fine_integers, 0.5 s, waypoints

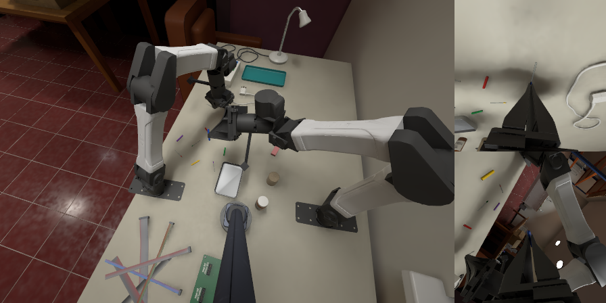R 212 115 922, 5 98 -22, -72 18 67, 5. L 443 164 807, -1 -10 -100, 89 -46 4, 2. Camera -95 11 1388, 48 8 -87, 17 -99 0
21194,11520,92204,-7844,19590,15411,506,44335,16355,80748,26202,15862,-915,176

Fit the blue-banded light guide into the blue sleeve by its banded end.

21185,11525,92203,-7851,19594,15416,0,41478,18515,88036,18768,20139,-2498,0
